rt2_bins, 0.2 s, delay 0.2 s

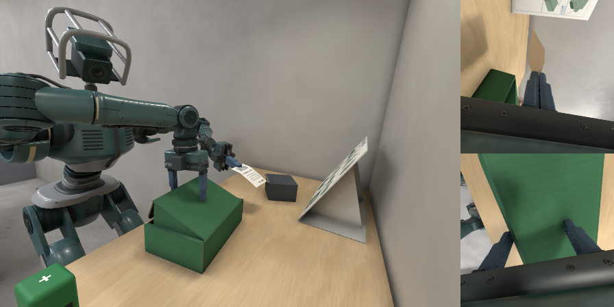R 481 -15 115, 9 0 -100, 99 9 9, 83. L 510 230 143, 91 -38 -17, 16 -6 99, 0. Base. Camera 830 -447 360, -45 86 -22, 88 47 6

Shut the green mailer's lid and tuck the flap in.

0 121 127 131 128 123 129 4 128 128 128 128 128 128 254 128 128 128
